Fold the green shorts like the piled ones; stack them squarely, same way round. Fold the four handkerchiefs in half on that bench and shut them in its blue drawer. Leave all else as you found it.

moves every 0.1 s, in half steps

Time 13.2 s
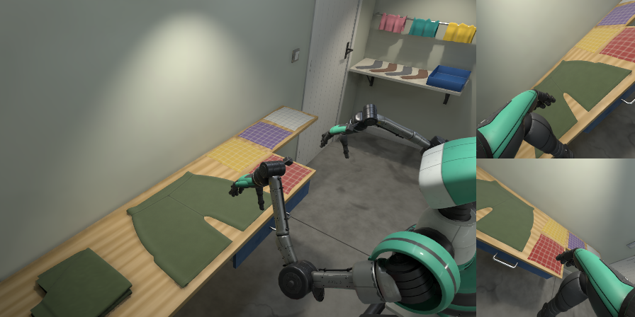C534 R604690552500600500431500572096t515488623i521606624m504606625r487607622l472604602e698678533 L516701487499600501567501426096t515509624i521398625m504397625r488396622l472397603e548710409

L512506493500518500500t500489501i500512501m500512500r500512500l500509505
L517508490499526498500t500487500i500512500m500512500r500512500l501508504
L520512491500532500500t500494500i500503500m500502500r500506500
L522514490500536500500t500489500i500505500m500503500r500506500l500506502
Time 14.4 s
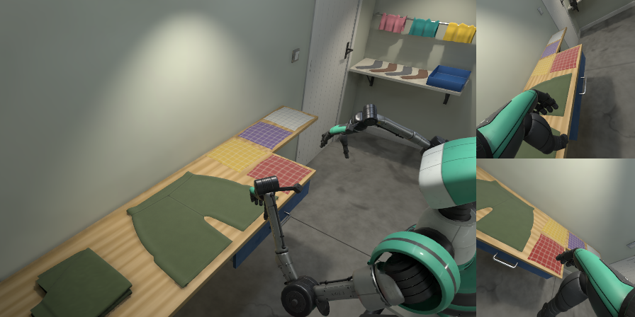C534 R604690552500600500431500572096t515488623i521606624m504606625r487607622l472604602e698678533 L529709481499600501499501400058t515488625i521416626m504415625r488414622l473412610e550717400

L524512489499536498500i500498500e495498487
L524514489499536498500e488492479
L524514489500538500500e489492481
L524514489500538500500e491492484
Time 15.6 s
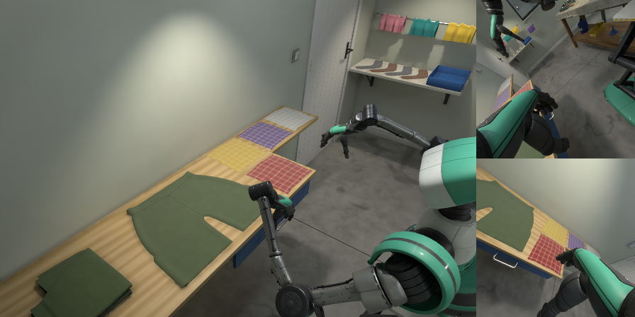C534 R604690552500600500431500572096t515488623i521606624m504606625r487607622l472604602e698678533 L544717474500600501426501433062t515491625i521415626m504415625r488414622l473412610e544711392

L524512489500538500500e490486499
L524514489500538500500e489482497
L524514489500538500500e490480499
L524512489500536500500e491480500
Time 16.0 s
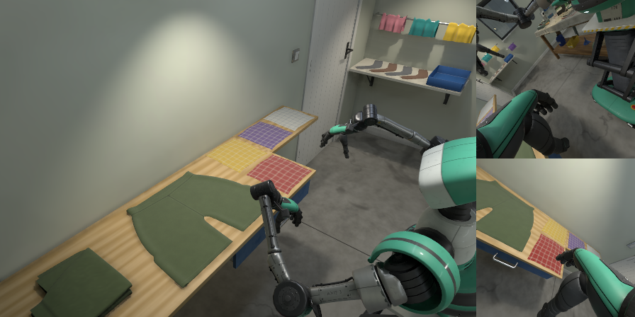C534 R604690552500600500431500572096t515488623i521606624m504606625r487607622l472604602e698678533 L549720472500600501410500456062t515491625i521415626m504415625r488414622l473412610e542708391

L522512490499534498500e491480500
L520510491499530498500e489480501
L515508494500522500500e491484500
L510506497500514500500e496490500
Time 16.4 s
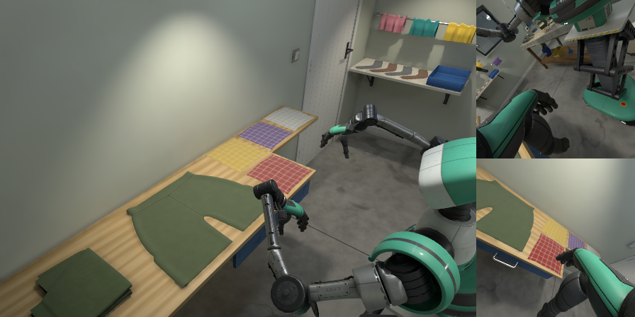C534 R604690552500600500431500572096t515488623i521606624m504606625r487607622l472604602e698679533 L553723471500600500404500474062t515491625i521415626m504415625r488414622l473412610e540704391

L505502497500508500500e498494501
hold
hold
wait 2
R498500497498500501500
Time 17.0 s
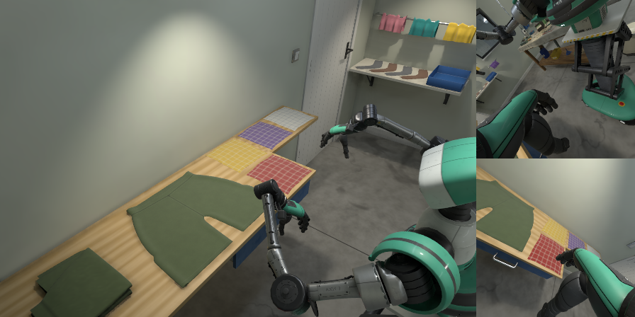C534 R604690552500600500431500572096t515488623i521606624m504606625r487607622l472604602e698678533 L553723470500600500403500476062t515491625i521415626m504415625r488414622l473412610e540703391

R493502495496500505500 L500498500
R483504491491498509500
R474506487484498513500
R464506481478498519500
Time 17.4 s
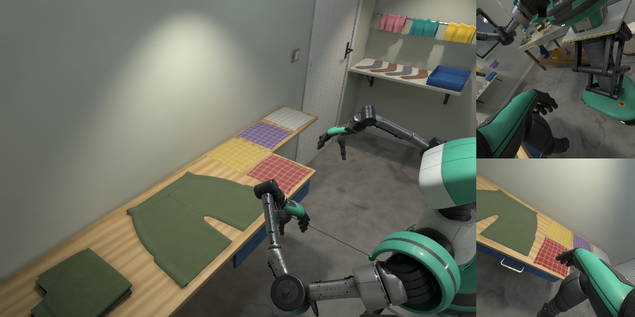C534 R600691549493599492430501571096t515488623i521606624m504606625r487607622l472604602e697680533 L553722470500600500403500476062t515491625i521415626m504415625r488414622l473412610e540703391

R455504477474498524500e496506500
R450502473468498529500e502508499 L500500500
R444496469462498535500e497512499
R440490467453502540500e495522498
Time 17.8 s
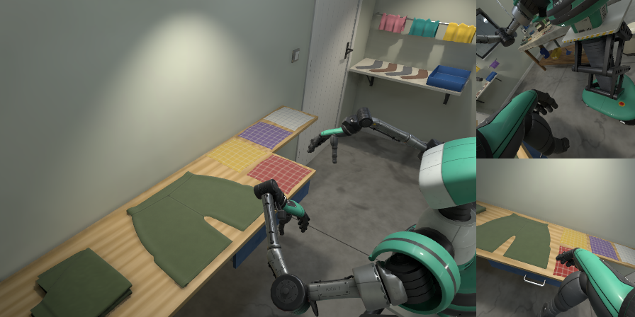C534 R590691544476593472429502570096t515488623i521606624m504606625r487607622l472604602e696682533 L553723470500600500403500476062t515491625i521415626m504415625r488414622l473412610e540703391

R437480469446506544500e495522498
R436470476439508548500e496522497
R438458484434512550500e498524497
R443448500426518553500e495526496
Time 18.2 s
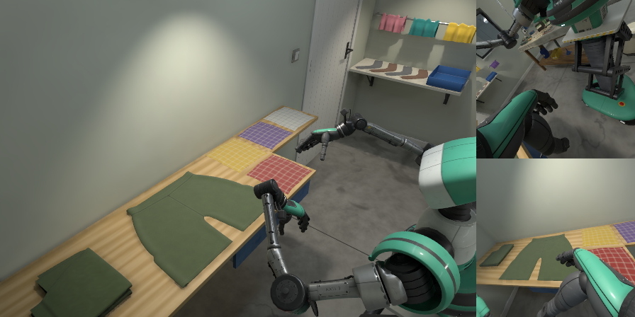C534 R574682537444556439431510572096t515488623i521606624m504606625r487607622l472604602e695686533 L553723470500600500403500476062t515491625i521415626m504415625r488414622l473412610e540703391

R450440521420522554500e497528495
R460436543413526558500e494532494
R471438567407530559500e496536493
R482446588401534557500e492538490
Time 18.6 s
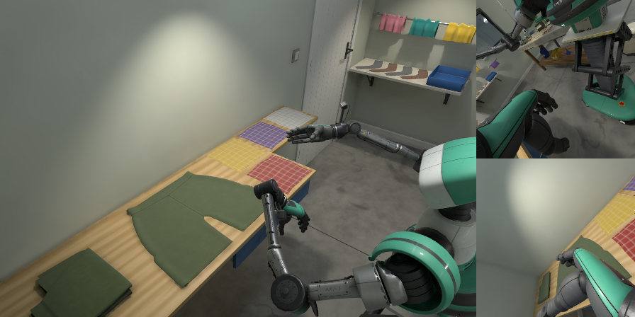C534 R565669544424497435436527572096t515488623i521606624m504606625r487607622l472604602e694692532 L553723470500600500403500476062t515491625i521415626m504415625r488414622l473412610e540703391

R488462598394534557500e485540490
R494486600387534556500
R495520594381532553500
R499554588375530551500
